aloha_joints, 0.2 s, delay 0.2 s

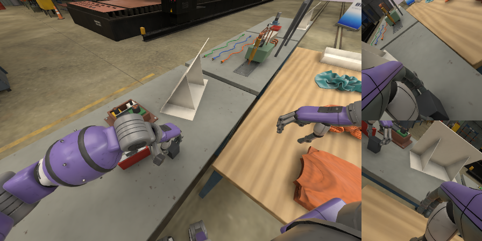R joints 111 131 -97 122 111 -53 -43, 241 -460 142, 0 0 -100, 91 42 0, 47, tips 15 16 124, 24 78 126, 6 78 125, -10 40 66. L joints 75 27 -74 122 42 -71 28, 375 -68 63, 0 0 -100, -51 86 0, 44, tips 15 -16 125, 23 -75 126, 7 -75 125, -10 -40 66. Torso joints 459. Base. Head -19 50. Camera 147 -25 491, 61 -21 -77, -33 -95 0
[1.303, 0.472, -1.295, 2.126, 0.741, -1.242, 0.483, 0.45, 0.015, -0.016, 0.125, 0.023, -0.075, 0.126, 0.007, -0.075, 0.125, -0.010, -0.040, 0.066, 1.935, 2.280, -1.692, 2.133, 1.938, -0.920, -0.750, 0.49, 0.015, 0.016, 0.124, 0.024, 0.078, 0.126, 0.006, 0.078, 0.125, -0.010, 0.040, 0.066, 0.459, 0.000, 0.000, 0.000, -0.331, 0.872]

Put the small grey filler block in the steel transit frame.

[1.303, 0.472, -1.295, 2.127, 0.741, -1.243, 0.484, 0.25, 0.017, -0.048, 0.116, 0.022, -0.058, 0.122, 0.006, -0.060, 0.121, -0.010, -0.040, 0.063, 1.935, 2.280, -1.692, 2.133, 1.938, -0.920, -0.751, 0.49, 0.015, 0.015, 0.124, 0.024, 0.078, 0.126, 0.006, 0.078, 0.125, -0.010, 0.040, 0.066, 0.459, 0.000, 0.000, 0.000, -0.329, 0.869]
